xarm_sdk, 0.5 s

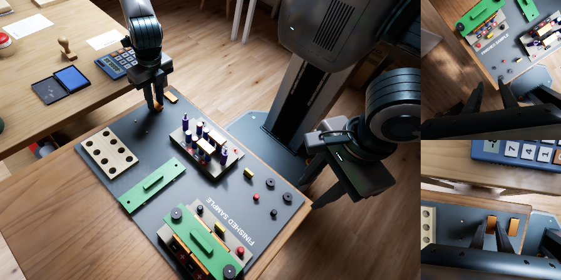R 530 -247 29, 0 0 -100, -100 -3 0, 25. L 505 281 198, 0 0 -100, -42 -91 0, 42. Camera 825 264 662, -44 -37 -82, -73 68 8
right.set_servo_cartesian([529.6, -247.1, 29.4, -179.9, -0.1, -88.2])
right.set_gripper_position(164)
left.set_servo_cartesian([505.1, 280.8, 197.7, 179.9, 0.0, -25.1])
left.set_gripper_position(278)

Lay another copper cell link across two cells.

right.set_servo_cartesian([531.9, -210.9, 118.8, -179.9, -0.1, -88.2])
right.set_gripper_position(0)
left.set_servo_cartesian([504.9, 280.7, 197.9, 179.9, 0.0, -25.1])
